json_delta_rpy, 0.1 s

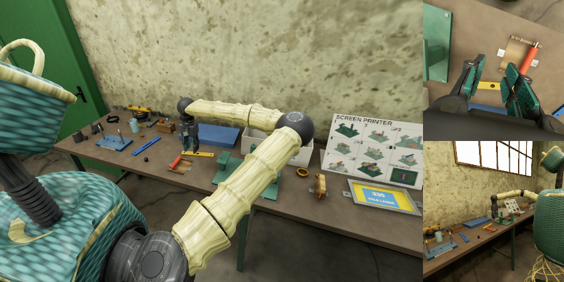R 671 -42 148, -1 0 -100, 10 100 0, 39. Base. Camera -82 -400 762, 78 25 -57, 28 -96 -4

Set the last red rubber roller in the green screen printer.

{"arm": {"position": {"x": -1.0, "y": 23.3, "z": -3.6}, "grip": 0.39}}
